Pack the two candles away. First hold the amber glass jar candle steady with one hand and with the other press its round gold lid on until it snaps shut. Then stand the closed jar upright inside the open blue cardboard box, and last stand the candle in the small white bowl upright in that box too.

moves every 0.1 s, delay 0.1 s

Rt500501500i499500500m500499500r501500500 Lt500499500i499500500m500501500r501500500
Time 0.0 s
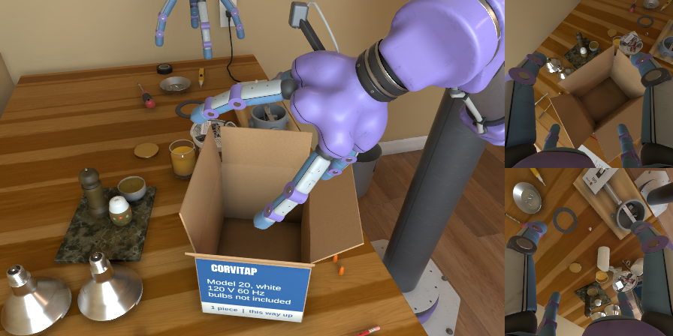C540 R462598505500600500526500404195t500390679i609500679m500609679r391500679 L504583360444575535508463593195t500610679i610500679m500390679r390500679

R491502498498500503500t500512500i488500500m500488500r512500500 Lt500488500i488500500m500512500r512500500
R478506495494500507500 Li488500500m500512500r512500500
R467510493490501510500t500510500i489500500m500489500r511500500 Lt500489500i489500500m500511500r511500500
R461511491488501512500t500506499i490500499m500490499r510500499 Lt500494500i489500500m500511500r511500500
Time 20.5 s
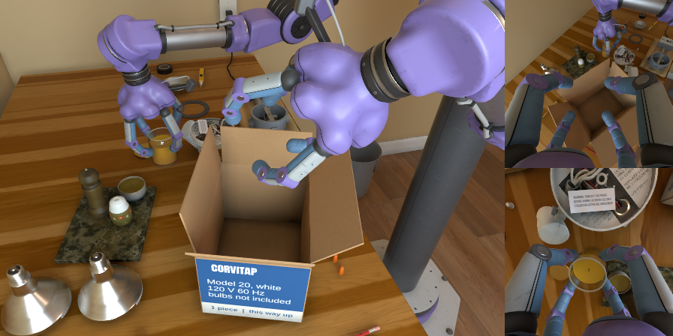C540 R440639447512599503441510420064t500458678i541500678m500542678r460500678 L502576364439563548514449585087t500553679i553500678m500447678r447500678

R501446480477490498500 L494487512520503509500
R503446480476490497500 L493488513521504508500
R507447480476489497500 L492489515521505508500
R510447481477489497500 L491491516521505507500
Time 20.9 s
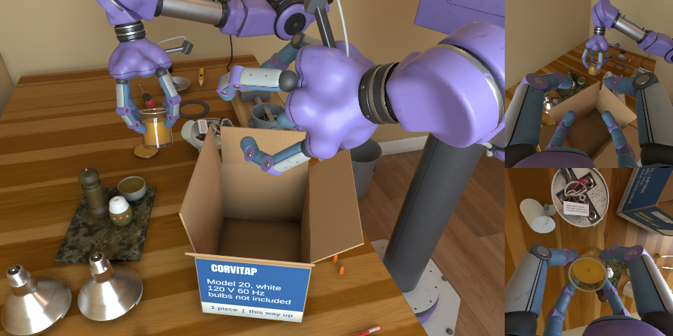C540 R442617438516595473454483413064t500458678i541500678m499542678r460500678 L499570370436538567526429565087t500553679i553500678m500447678r447500678

R516449481478488497500 L490492518521505507500
R519449481479487497500 L489494519521505507500
R522450482480487498500 L489495519521505507500
R523450482480486498500 L490496518521505507500
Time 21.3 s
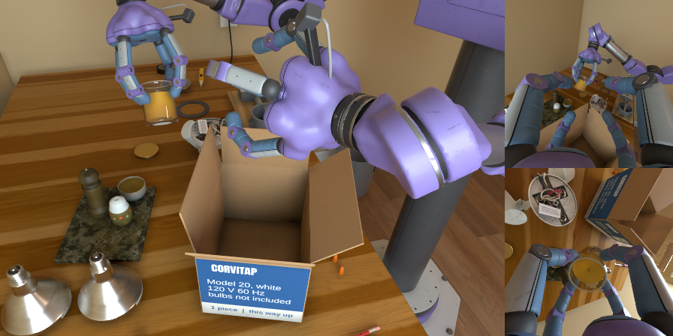C540 R449596429525583451469459414064t500458678i541500678m499542678r460500678 L495566378440510579537416539087t500553679i553500678m500447678r447500678

R524451482481486498500 L490497517520504507500
R524451482482485498500 L489498517520503507500
R525451481482485498500 L489498516519502507500
R525451481482485498500 L489498517517502506500
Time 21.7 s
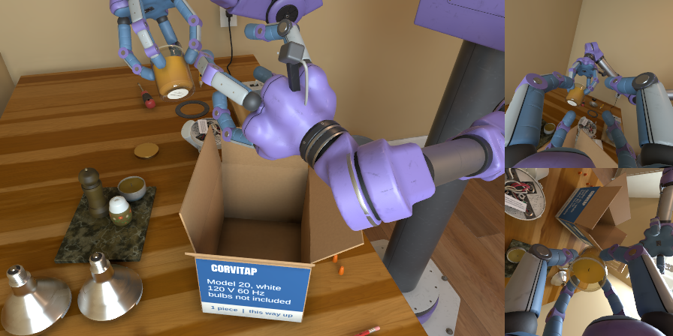C540 R462573420540566437487436424064t500458678i541500678m499542678r460500678 L490563386445477580548413509087t500553679i553500678m500447678r447500678

R525453481482486498500 L490497516512501504500
R524455481483486499500 L490495515506501502500
R522464482486489499500 L493496510502500501500
R519475482490492499500 L496497506
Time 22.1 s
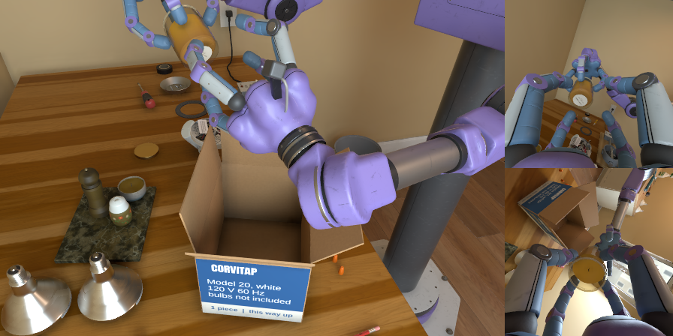C540 R471557413551553432498422437064t500458678i541500678m499542678r460500678 L487562391447469579551414500087t500553679i553500678m500447678r447500678

R519491479494495499500
R518503475
R516508476
R513507482
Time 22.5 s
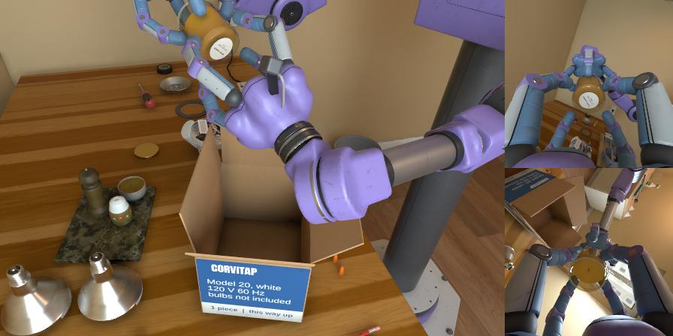C540 R478557403554550432500419441064t500458678i541500678m499542678r460500678 L486562391446469579551414501087t500553679i553500678m500447678r447500678

R507503491
hold
hold
L500500500
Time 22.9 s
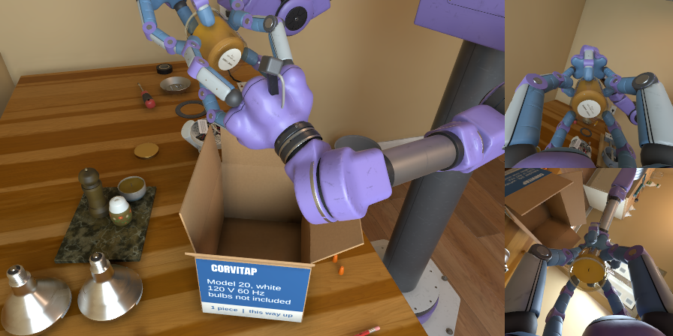C540 R480558401554550432500419441064t500458678i541500678m499542678r460500678 L487562392446469579551414501087t500553679i553500678m500447678r447500678

R500499500
Lt500496500i496500500m500504500r504500500
hold
Lt500496500
Ri474500489m502475489 Lt500496500i496500500m500504500r504500500
Lt500496500i496500500m500504500r504500500
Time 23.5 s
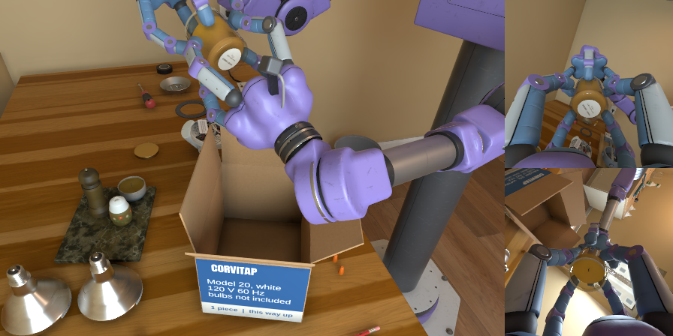C540 R480558401554550432500419441064t500458678i541500678m499542678r460500678 L486562392446469579551414501078t500549679i549500678m500451678r451500678

Lt500496500
Lt500496500i496500500m500504500r504500500
Lt500496500i496500500m500504500r504500500
Lt500496500
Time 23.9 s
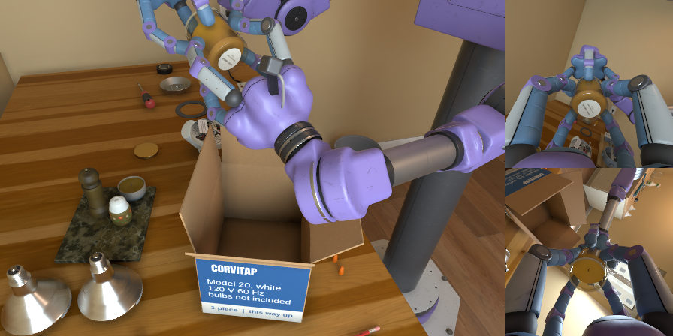C540 R480558401554550432500419441064t500458678i541500678m500542678r460500678 L486562392446469579551414501069t500544679i545500678m500455678r455500678

Lt500496500i496500500m500504500r504500500
Lt500501500i496500500m500499500r499500500
hold
Lt500486495i482500493m500519493r519500493
Lt500472487i464500481m500539481r539500481
Lt500463479i451500468m500551469r552500468
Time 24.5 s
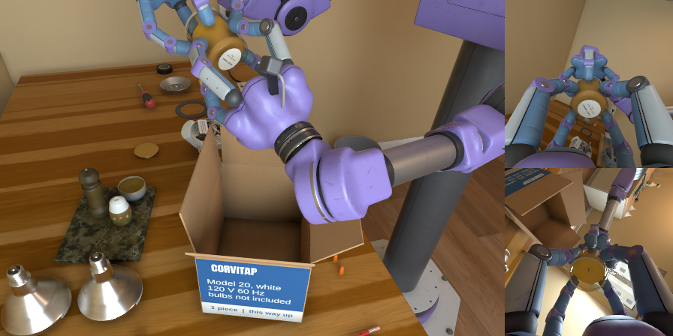C540 R480558401554550432500419441064t500458678i541500678m500542678r460500678 L486561392446469579551414501063t500540678i540500678m500458678r457500678

Lt500464480i452500469r550500469
hold
Li453500470
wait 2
R500500500t500509497i486501495m500487495r514500495
Rt500501500i499500500m500499500r501500500
Rt500498500i502500500m500502500r498500500
Rt500496500i504500500m500504500r496500500
Rt500491500i510500500m500510500r490500500
Rt500490500i510500500r488500500
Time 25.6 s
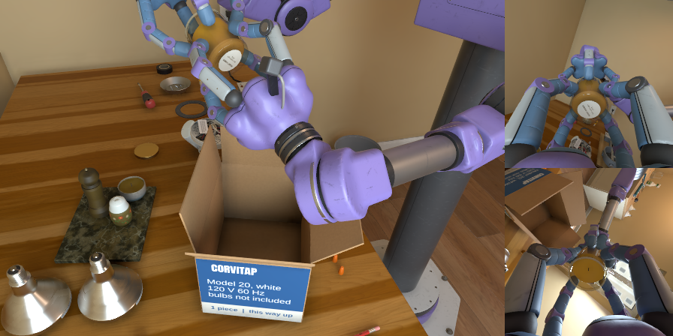C540 R480558401554549432500419441071t500454679i545500679m500545678r456500679 L487562391446469579551414501061t500539677i539499677m501458678r458499678

Rt500493500i507500500r492500500
Rt500498500r497500500
Rt500501500
hold
R497498504
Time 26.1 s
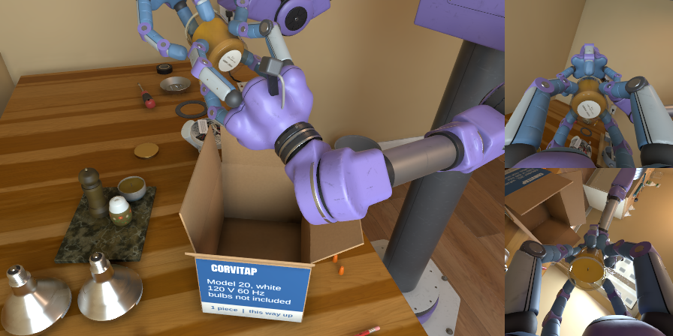C540 R480558401554549432500419441086t500447679i553500679m500553679r447500679 L486562391446469579551414501061t500539677i539499677m501458678r458499678

R492495512
R486492521
R482489528
R480494529501502500500
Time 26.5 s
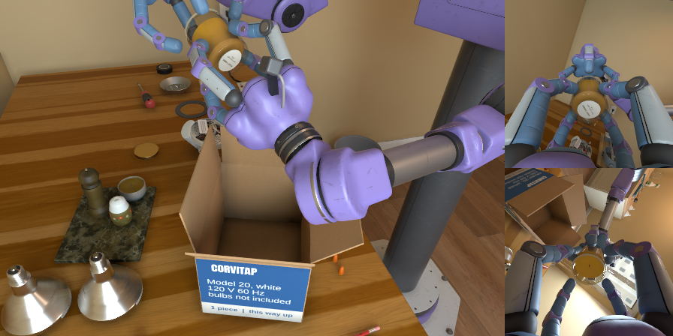C540 R475555409554549432500419441086t500447679i553500679m500553679r447500679 L486562391446469579551414501061t500539677i539499677m501458678r458499678

R480505526504505500500
R479519524507508501500
R477531526510512502500
R474539528511515503500
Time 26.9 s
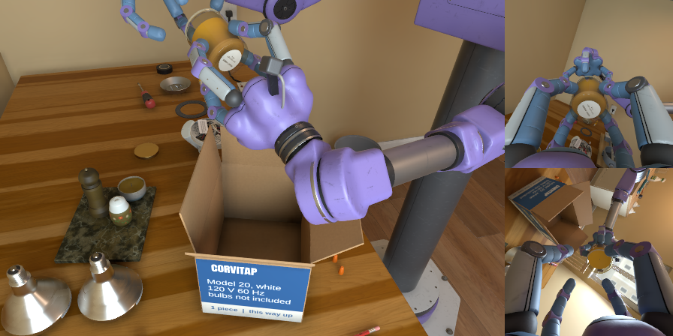C540 R465561420546556431494425435086t500447679i553500679m500553679r447500679 L487562391446469579551414501061t500539677i539499677m501458678r458499678

R473542529512516503500
R473543528513516502500
R474543528513517502500
R474543527514517502500
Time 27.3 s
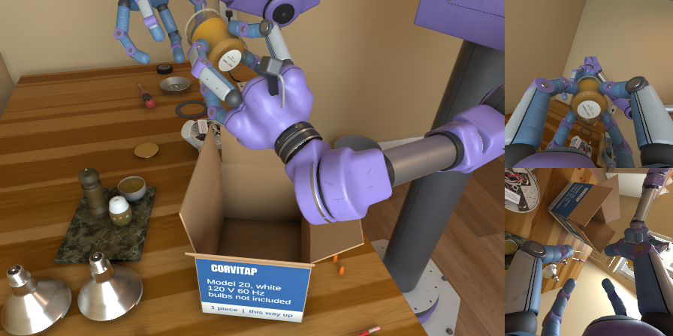C540 R455578430530568433481435426086t500447679i553500679m500553679r447500679 L487562391446469579551414501061t500539677i539499677m501458678r458499678

R475544526514516501500
R476545525515516500500
R477547524515517500500
R477547523516517499500 Lt500466481i453501471m498550469
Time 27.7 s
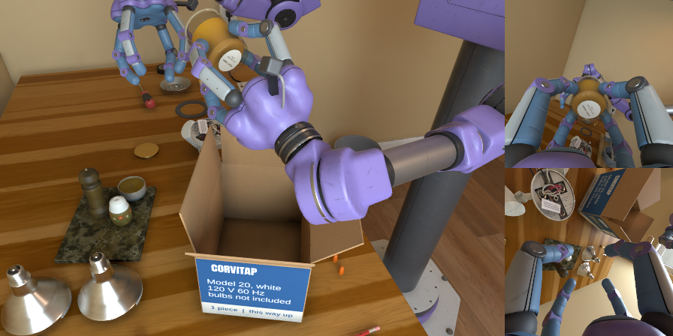C540 R444597442515581443463451421086t500447679i553500679m500553679r447500679 L486562392446469579551414501061t500539677i539499677m501458678r458499678

R478549522517516497500
R479549521517516497500
R480549522517517497500
R481549524517518498500
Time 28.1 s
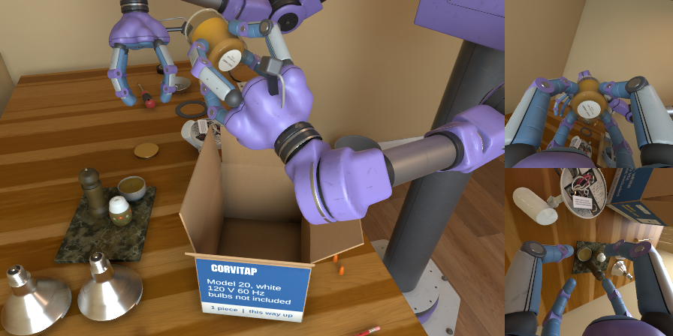C540 R433621453507593464440475424086t500447679i553500679m500553679r447500679 L487562392446469579551414501061t500539677i539499677m500458678r458499678

R482549524517517499500
R482548525516517500500
R483548526516517501500
R484548526515516502500
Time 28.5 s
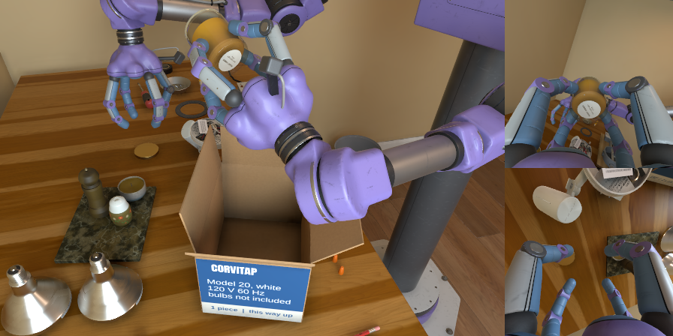C540 R426639464503598482424491435086t500447679i553500679m500553679r447500679 L486562391446469579551414501061t500539677i539499677m500458678r458499678

R486546523514515502500
R490540516510511502500
R494531508506506502500
R497520503
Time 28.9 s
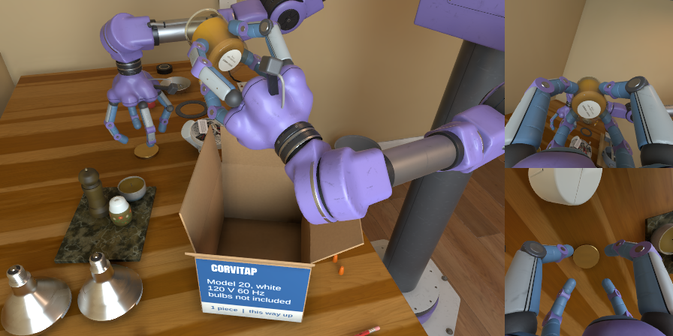C540 R421657473501600499414500449086t500447679i553500679m500553679r447500679 L486562391446469579551414501061t500539677i539499677m500458678r458499678

hold
hold
hold
hold
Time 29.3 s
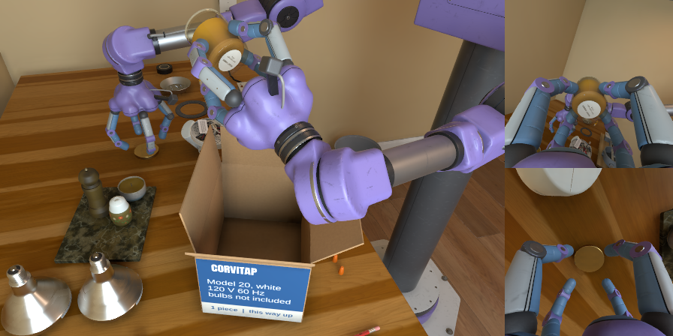C540 R420661474499600500413499450086t500447679i553500679m500553679r447500679 L486562392446469579551414501061t500539677i539499677m500458678r458499678

hold
hold
R501508499t500503499i497500499m500497499r503500499
R501515499t500509498i488500497m500489497r512500497
R501518499t500503499i495500499m500496499r505500499
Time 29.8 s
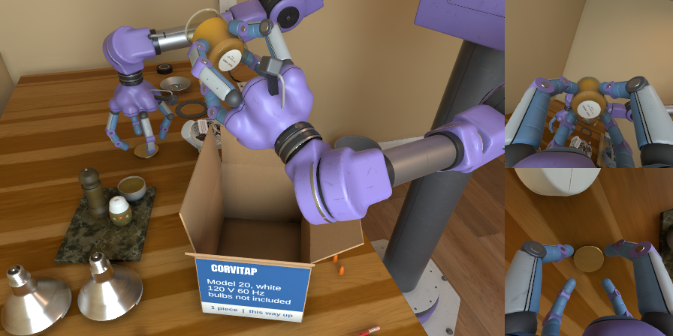C540 R421663473500600500413500450083t500449679i552500678m500552678r448500678 L487562392446469579551414501061t500539677i539499677m500458678r458499678

R501515500t500509498i487500497m500487497r513500497
R501509500t500496501i505500502m500505502r495500502
R500503500500500500500
R500500500i509500503r490500503
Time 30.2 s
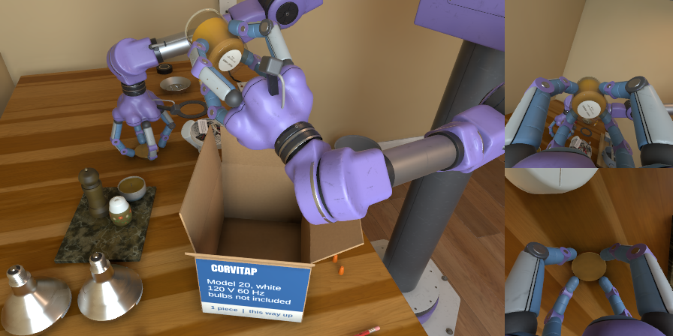C540 R421668473499600500413499450072t500454678i545500677m500545677r455500677 L486562392446469579551414501061t500539677i539499677m500458678r458499678

Ri504500501r496500501
hold
Rt500504501i494500500m500496501r506500500 Li454500472r550500469
Ri494500500
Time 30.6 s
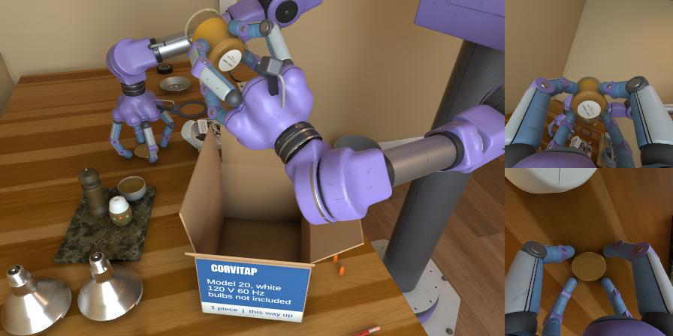C540 R421668473500600500413500450078t500451679i548500679m500549679r451500679 L486562391446469579551414501061t500539677i539499677m500458678r458499678

Rt500505500i494500500m500495500
Rt500506500i494500500m500494500r506500500
Rt500506500i494500500m500494500r506500500
Rt500505500i494500500m500494500r506500500
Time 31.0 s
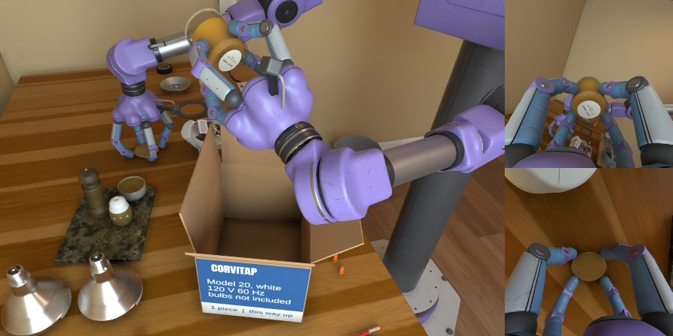C540 R421668473500600500413500450067t500457679i543500679m500544679r457500679 L486562391446469579551414501061t500539677i539499677m500458678r458499678

Rt500501499i498500499m500498499r502500499
Rt500509496i486500494m500486494r514500494
Rt500518493i474500489m500475489r526500489
Rt500523490i467500484m500467485r533500484
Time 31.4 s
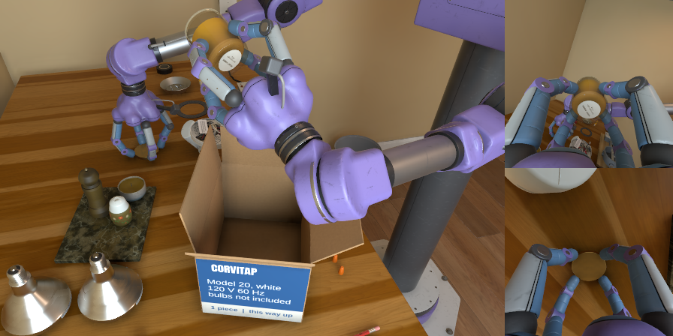C540 R421667473499600500413499450053t500463677i537499677m500536676r463499677 L487562392446469579551414501061t500539677i539499677m500458678r458499678

Rt500521491i470500486m500472488r530501487
Rt500513494i476501489r524501489
Rt500514493i474500488m501477488r525501488
Rt500515493i473499487m501476487r526501487
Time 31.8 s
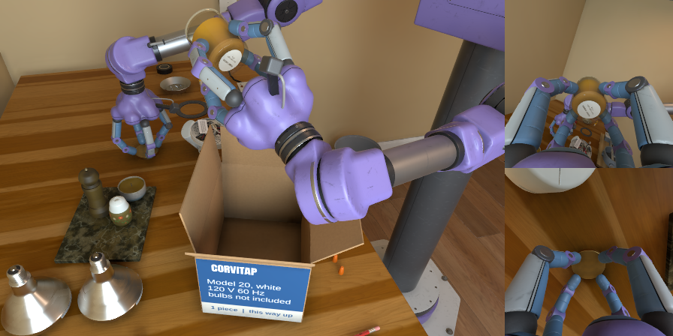C540 R421667473500600500413500450050t500466676i536501677m499535677r464498677 L487562391446469579551414501061t500539677i539499677m500458678r458499678

hold
R501503501
R501495501
R501485499
R503472494497497499500
R506465488493494498500
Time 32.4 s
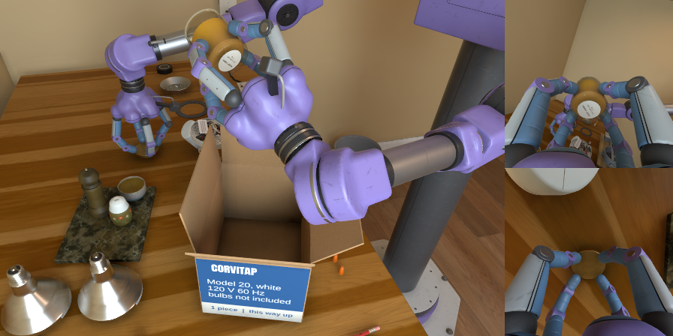C540 R421661472500600498414499449049t500466676i536501677m499535677r464498677 L487562391446469579551414501061t500539677i539499677m500458678r458499678

R509458483488490497500
R512452478485488497500
R513449475484487496500
R513450474484487495500
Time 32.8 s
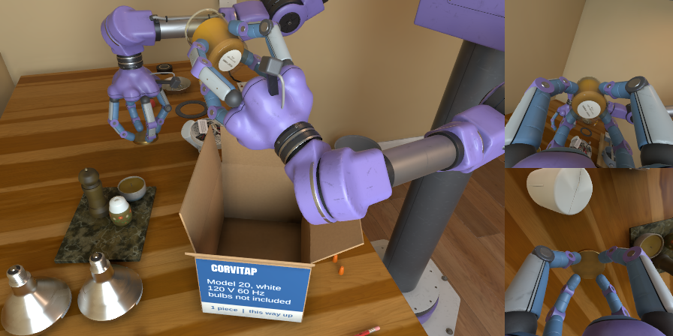C540 R425644464504598483421492439049t500466676i536501677m499535677r464498677 L487562391446469579551414501061t500539677i539499677m500458678r458499678

R512449474483487496500
R513449475483487496500
R514450474482487497500
R514450473481488497500
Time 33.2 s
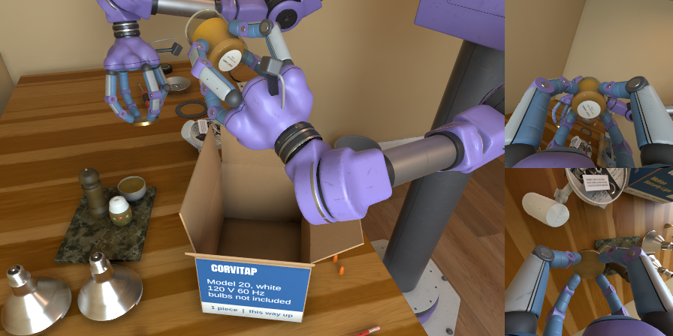C540 R431623453513592462433480428049t500466676i536501677m499535677r464498677 L487562392446469579551414501061t500539677i539499677m500458678r458499678

R515450475479489497500
R516450475479490498500
R517450475479489499500
R519450475480489499500
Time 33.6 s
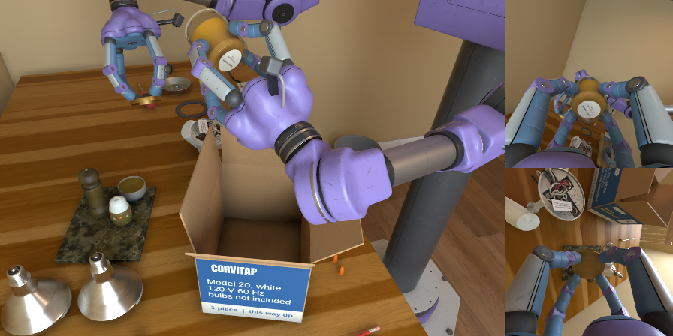C540 R438602441522578441444460427049t500466676i536501677m499535677r464498677 L486562392446469579551414501061t500539677i539499677m500458678r458499678

R519451476481489499500
R520451477482488500500
R521451477482488500500
R521451476482488500500
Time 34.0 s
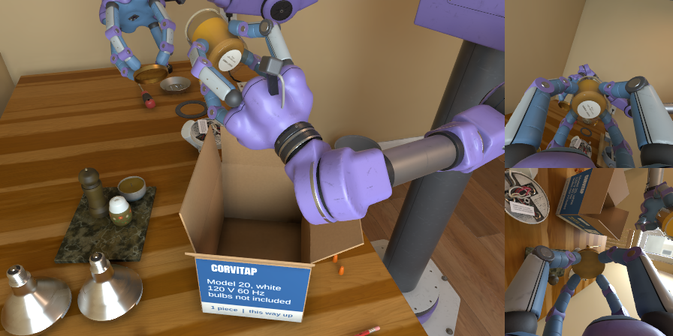C540 R448578430534558426458439433049t500466676i536501677m499535677r464498677 L486562391446469579551414501061t500539677i539499677m500458678r458499678

R521452476482488500500
R521453476483488500500 Lt501466482i454501473m498551468r550500468
R521456477484489500500
R520460477485490500500
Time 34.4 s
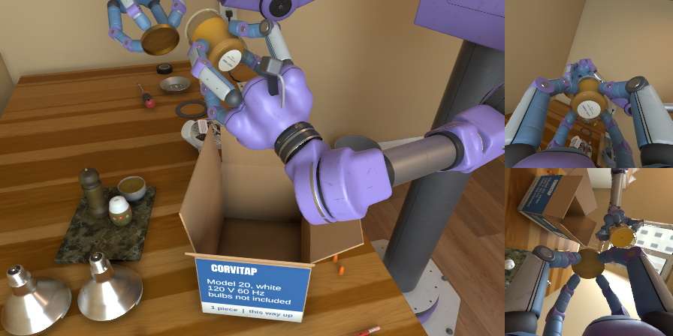C540 R456560421545542422468426441049t500466676i536501677m499535677r464498677 L486562392446469579551414501061t500539677i539499677m500458678r458499678

R517472480489492500500
R512484485493495500500
R507493492
hold
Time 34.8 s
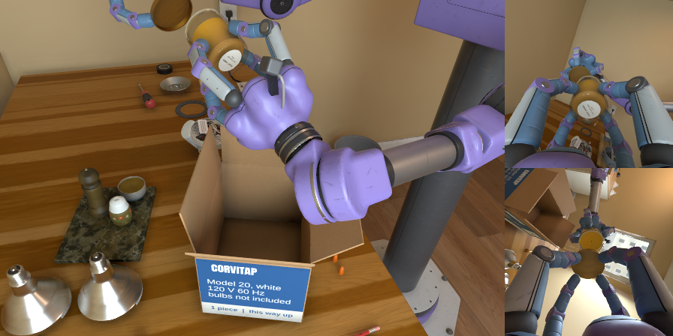C540 R463550413553531421474418449049t500466676i536501677m499535677r464498677 L486562391446469579551414501061t500539677i539499677m500458678r458499678

R500500500
hold
hold
R506501498502497500500
R513503495503495500500
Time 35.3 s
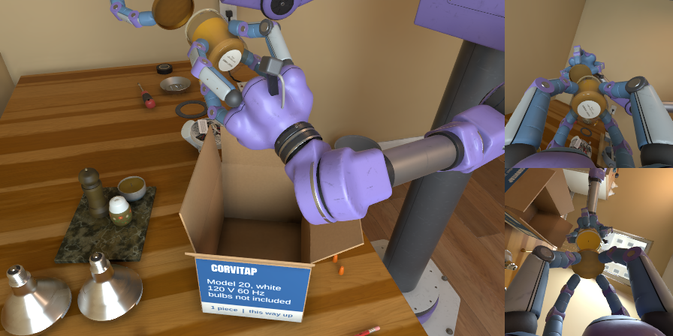C540 R463550413553531421474418449049t500466676i536501677m499535677r464498677 L486562392446469579551414501061t500539677i539499677m500458678r458499678

R518506492503494500500
R518508493503494500500
R515507494503495500500
R511505494502495499500
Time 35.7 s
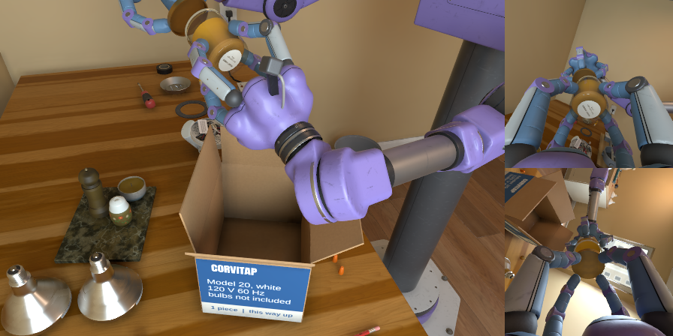C540 R470552410560535428478420444049t500466676i536501677m499535677r464498677 L486562392446469579551414501061t500539677i539499677m500458678r458499678

R507504495
R504503497
R505502500
R505501502
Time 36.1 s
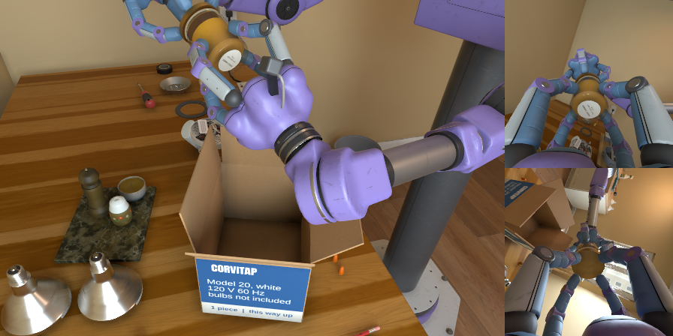C540 R473554409562535430479421442049t500466676i536501677m499535677r464498677 L486562392446469579551414501061t500539677i539499677m500458678r458499678

R505502501499502500500
R505502499499503501500
R504501499499502501500
hold
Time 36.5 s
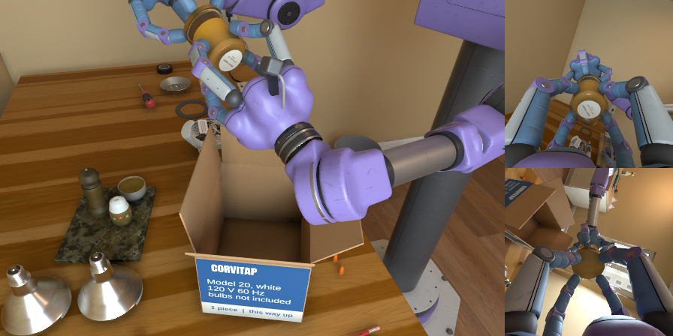C540 R475555409560535428478421443049t500466676i536501677m499535677r463498677 L487562392447469579551414501061t500539677i539500677m500458678r458500678

hold
R500500500502501496500
R501500500505502494500
R501500500506503493500
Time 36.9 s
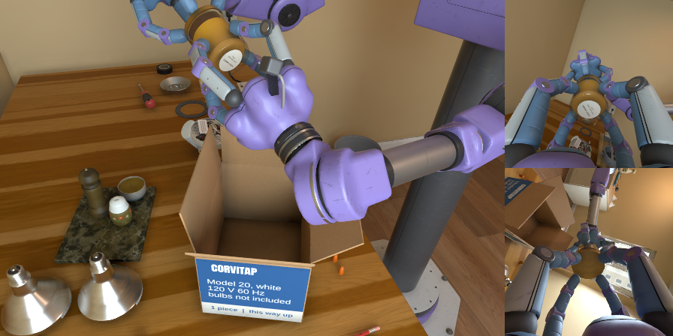C540 R475555408560535428475422442049t500466676i536501677m499535677r463498677 L487562392447469579551414501061t500539677i539499677m500458678r458500678

R501499500506503493500
R500500500506503492500
R500500500498499502500 L500500500500500500500t501466482i456503474m501551467r551497468
hold
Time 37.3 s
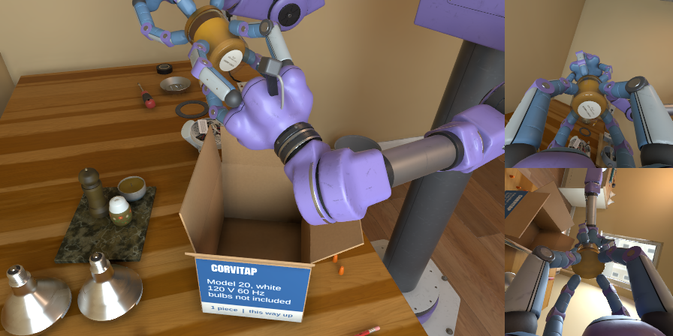C540 R475555408560535428467429438049t500466676i537500677m501535677r463500677 L487562392447469579550414500061t500539677i538498677m497458678r457501678

hold
hold
hold
R502500500498501501500
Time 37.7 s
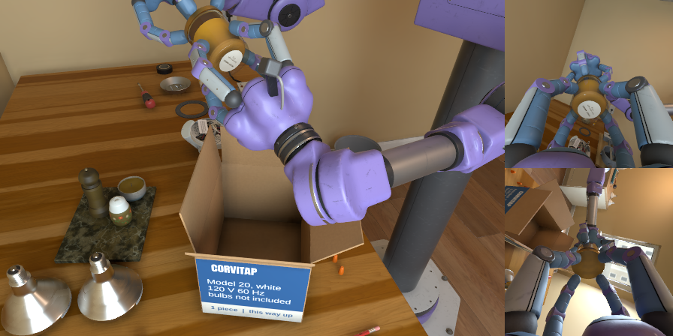C540 R475555408559535428471425440049t500466676i536501677m500534677r463499677 L487562392447469579550414500061t500539677i539499678m499458678r458500678

R503500499496502503500
R503501499495502505500
R502501498495501505500
R501500498496501504500
